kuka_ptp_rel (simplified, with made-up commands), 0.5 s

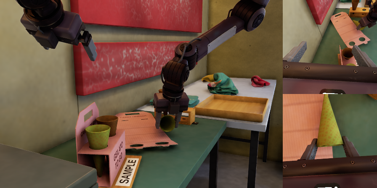R joints 30 3 -77 57 -26 -68 -39, 427 -1 46, 29 -24 -93, -69 -72 -3, 58. L joints 33 84 -65 89 -20 42 -150, 483 368 320, 42 -73 -54, -91 -36 -23, 110. Torso joints 931. Base. Camera -16 790 334, 56 -80 -19, -82 -57 -1

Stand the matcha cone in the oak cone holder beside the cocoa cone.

R: PTP_REL {A1 -8.54, A2 9.67, A3 17.34, A4 18.64, A5 -6.37, A6 0.43, A7 6.95}
R: GRIP(56.4)
L: PTP_REL {A1 0.04, A2 -0.11, A3 -0.02, A4 -0.26, A5 -0.10, A6 0.16, A7 -0.09}
